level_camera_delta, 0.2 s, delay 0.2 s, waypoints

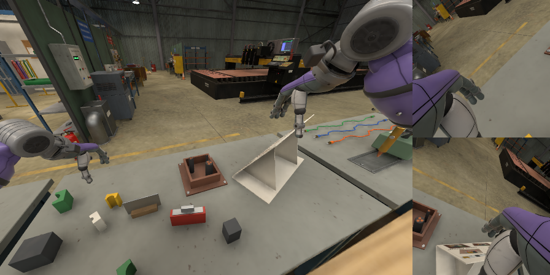R 217 160 346, 0 100 0, -8 0 100, 96, tips 15 -12 123, 21 106 124, 4 106 125, -13 107 122. L -389 350 363, 1 100 0, 9 0 -100, 77, tips 15 -1 124, 24 -92 126, 6 -93 125, -10 -40 66. Base. Head -5 31. Camera 518, 0 51 86, 100 0 0

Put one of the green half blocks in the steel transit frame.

R500500500500500500500 L404522479500470500501t500500500i500500500m500500500r500500500 B499500500
